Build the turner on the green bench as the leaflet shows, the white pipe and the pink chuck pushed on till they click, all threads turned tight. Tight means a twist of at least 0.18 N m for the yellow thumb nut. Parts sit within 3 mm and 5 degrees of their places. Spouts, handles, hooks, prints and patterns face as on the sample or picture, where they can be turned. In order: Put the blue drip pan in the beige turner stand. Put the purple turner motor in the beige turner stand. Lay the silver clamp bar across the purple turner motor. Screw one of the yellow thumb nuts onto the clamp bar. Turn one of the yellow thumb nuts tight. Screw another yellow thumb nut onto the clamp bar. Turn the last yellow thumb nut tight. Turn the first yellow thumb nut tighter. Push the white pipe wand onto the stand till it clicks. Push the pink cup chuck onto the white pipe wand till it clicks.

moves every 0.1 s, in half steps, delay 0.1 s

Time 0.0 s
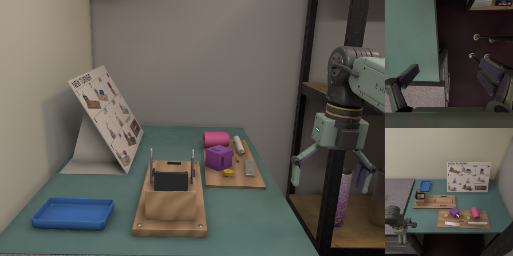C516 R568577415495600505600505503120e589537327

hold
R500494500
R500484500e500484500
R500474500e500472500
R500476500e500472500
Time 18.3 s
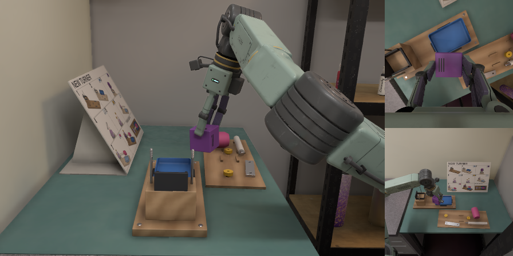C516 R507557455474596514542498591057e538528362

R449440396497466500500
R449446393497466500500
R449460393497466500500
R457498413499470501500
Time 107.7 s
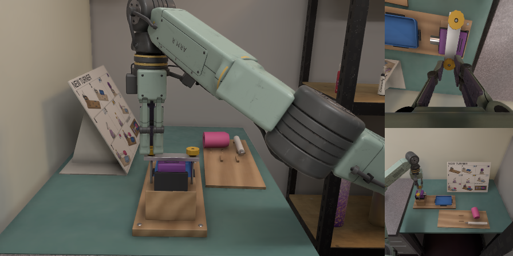C516 R478557417500600500504500400023e537532359

R499502499500612500500
R499502499500574500500
R499502499500528500500
hold
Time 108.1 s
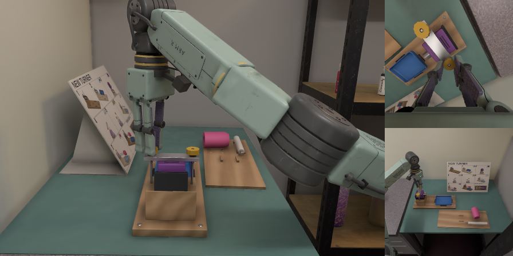C516 R478557417500600500443500418023e536535359

hold
R499500499500498500511
hold
hold
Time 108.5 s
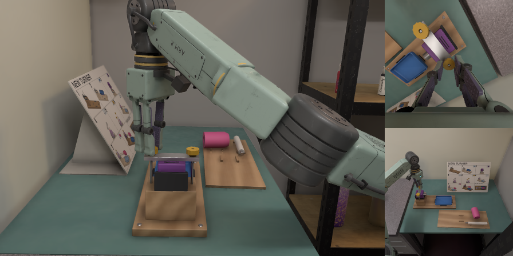C516 R478557417500600500443500418024e536535359

hold
R500500500500492500500
R500500500500454500500
R500500500500410500500
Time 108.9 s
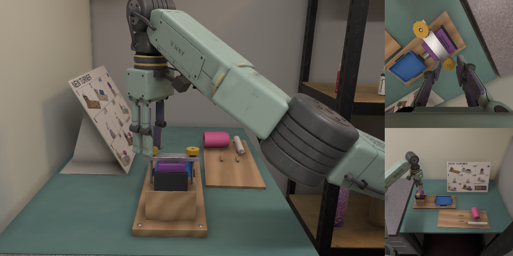C516 R478557417500600500448500415034e536535359

R500500500500388500500
R500500500500384500500e516474496
R500500500500384500500
R500500500500382500500
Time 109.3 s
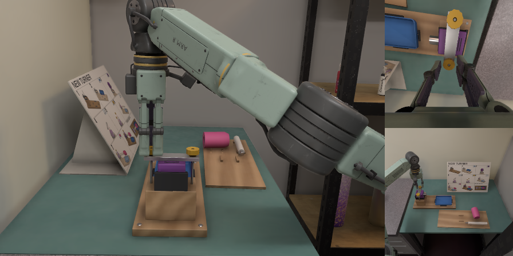C516 R478557417500600500515500401034e538531359

R500500500501384501500
R500500500501384501500
R501500501501384499500
R500500500501384499500
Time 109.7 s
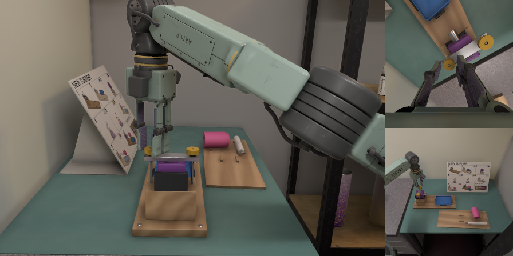C516 R478557417500600500590500456034e541526359

R499500499500384500500e507490501
R501498499500384500500e503498500
R500500500500386500500e499504499
R500500500500384500500
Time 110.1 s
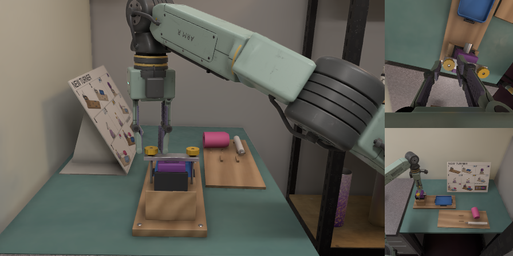C516 R478557417500600500592500539034e543523359

R500500500500384500500e500500500
R500500500500384500500
R500500500500386500500e496506499
R500500500500390500477
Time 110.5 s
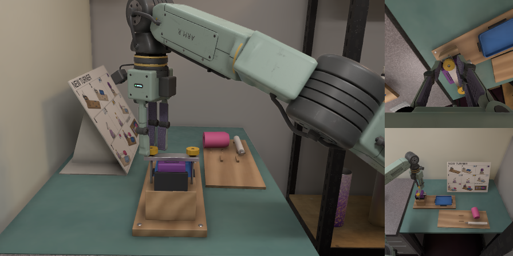C516 R478557417500600500531500595034e543522359

R500500500500430500500
hold
hold
hold
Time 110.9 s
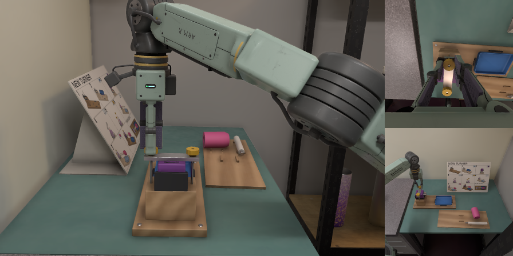C516 R478557416500600500490500600024e543522359

hold
hold
hold
hold
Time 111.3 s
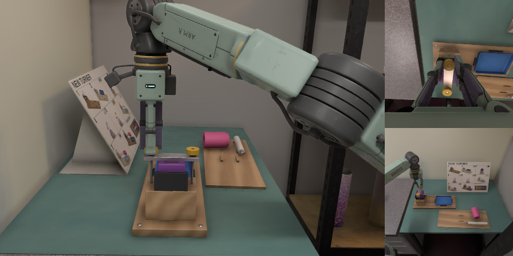C516 R478557416500600500491500600023e543522359

hold
R501500501501540499500
R501500501501580499500
R501500501500600500500
R501500501500600500500
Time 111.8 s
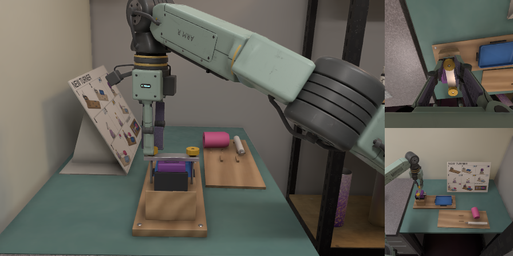C516 R478557417500600500519500598023e542524359

R501500501500600500500
R500500500500600500500
R500500500500602500500
R500500500500602500500
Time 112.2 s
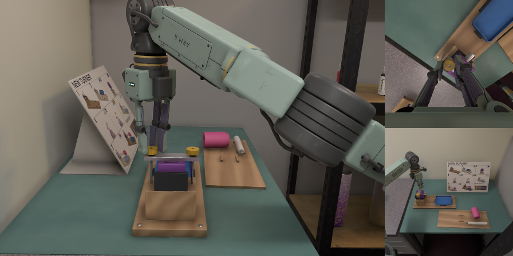C516 R478557417500600500579500561023e539528359

R500500500500600500500
R500500500500594500500
R500500500500564500500e500504500
hold
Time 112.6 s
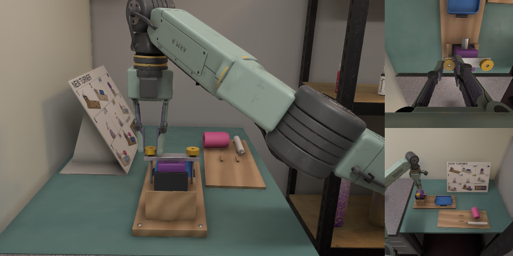C516 R478557417500600500600500503023e537533359

hold
hold
R500500500500504500514
hold
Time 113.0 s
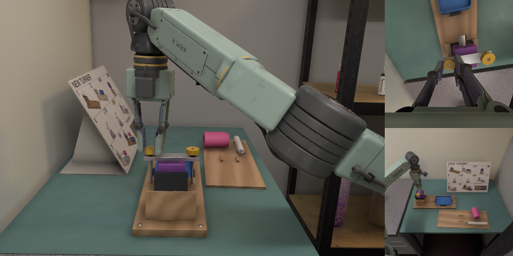C516 R478557417500600500599500485023e538532359

R500500500500504500500
hold
hold
hold
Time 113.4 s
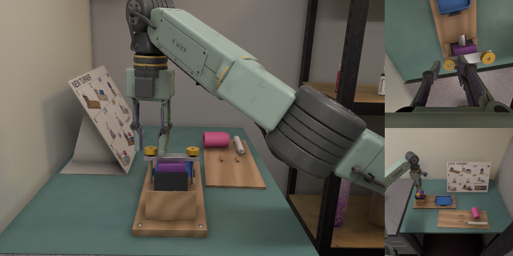C516 R478557417500600500599500484037e538532359

R503494500
R504484499500496500500
R511480500500478500500
R521486502500452500500
R531492500500428500500
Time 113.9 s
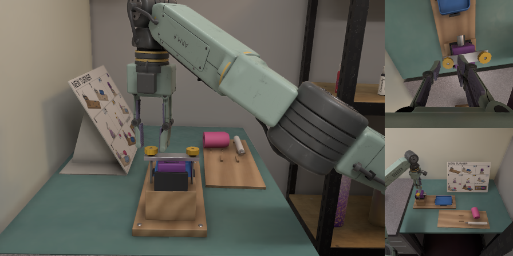C516 R479555417500600500599500490037e538530359

R537494500500416500500
R540494500500412500500
R538496502500410500500
R540498500501408499500
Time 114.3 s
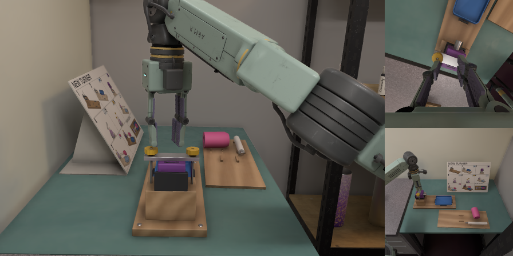C516 R487553417499600500589500545037e544525355

R540498500501410499500e527480482
R537496500500414500500e519492485
R531496500500426500500e514494489
R525500500501440499500e506504489
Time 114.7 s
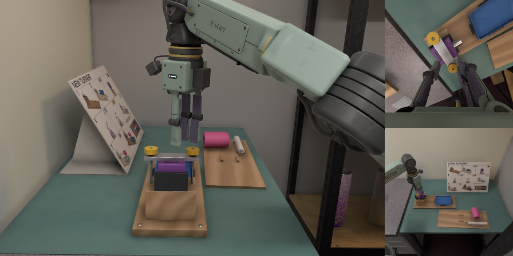C516 R495552417499600500543500590037e550521352

R517500500501460499500e499508493
R508500500499476499500e497506497
R506500500499488499500
hold
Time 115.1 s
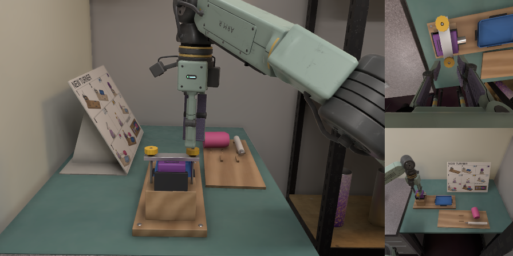C516 R499552417499600500513500599037e551522350

hold
hold
R500510500
R500520500
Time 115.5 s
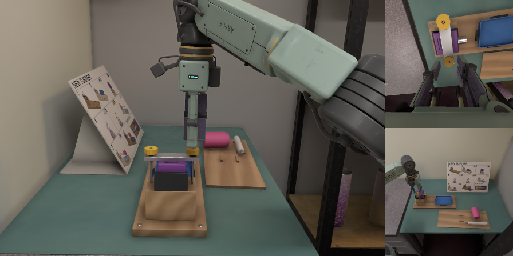C516 R499552417500600500510500599037e551522350

R500522500
R500518500500498500500
R500512500
hold
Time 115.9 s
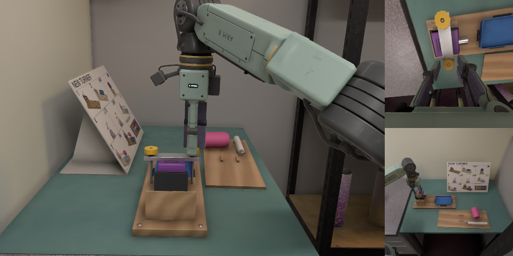C516 R499556417500600500510500600037e550523349

hold
R500500500500500500474
hold
hold
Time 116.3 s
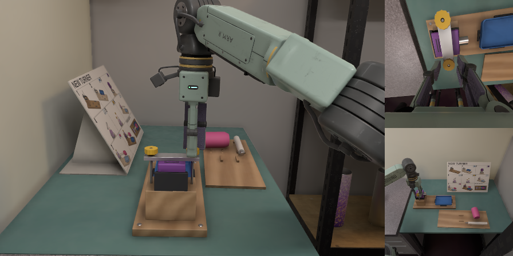C516 R499557417500600500509500600033e550523348

hold
hold
hold
hold
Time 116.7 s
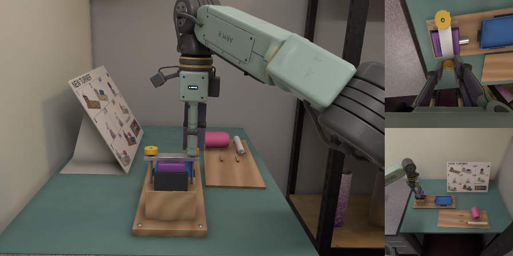C516 R499557417500600500509500600023e550523348

hold
hold
hold
R500498500500544500500
R500498500500588500500
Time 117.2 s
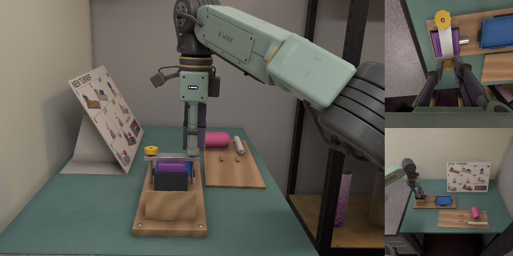C516 R499557417500600500509500600023e550523348

R500498500500608500500
R500498500500610500500e479534501
R500498500500610500500e490514501
R500498500500608500500e496506501
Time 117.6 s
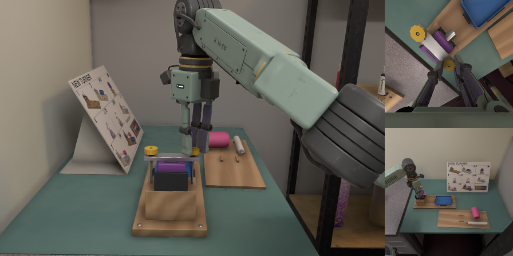C516 R499557417500600500564500577023e546531348

R500498500500606500500e500500500
R500498500500608500500e499500501
R500498500500610500500e499498501
R500498500500610500500e501494501
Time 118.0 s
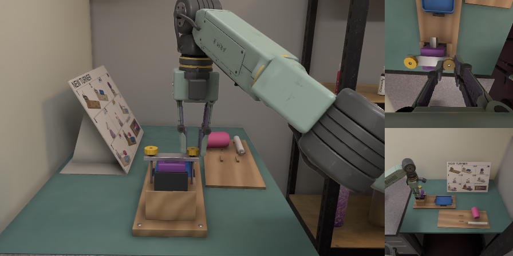C516 R499557417500600500600500499023e545531348

R500498500500608500500e500498503
R500498500500602500500e497502503
R500498500500566500500
hold
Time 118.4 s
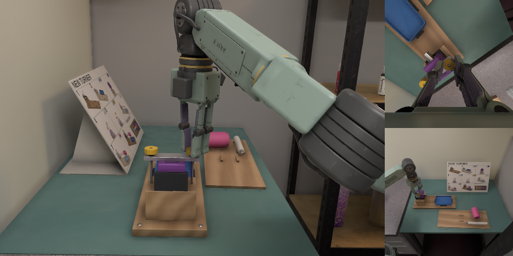C516 R499557417500600500572500430023e545531348

R500498500500506500500
hold
R500498500500510500500
R500498500500546500500e504492501
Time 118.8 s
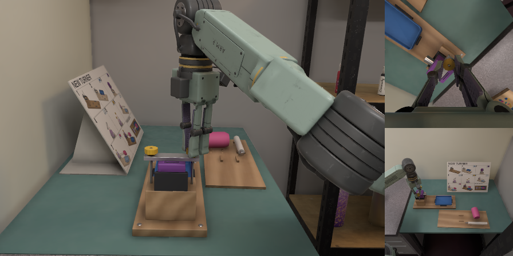C516 R499557417500600500563500423023e545532348

R500498500500584500500e501496501
R500498500500604500500e499498501
R500498500500604500500e499500501
R500498500500568500500
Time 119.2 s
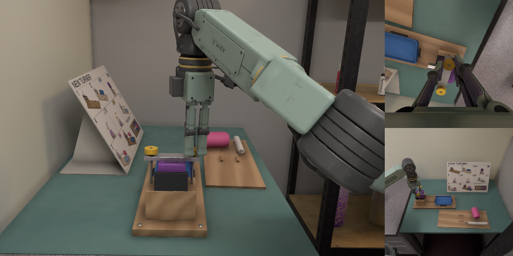C516 R499557417500600500520500402023e545531348

R501498499499530501500
hold
R501498499500506500500
R501498499500504500514
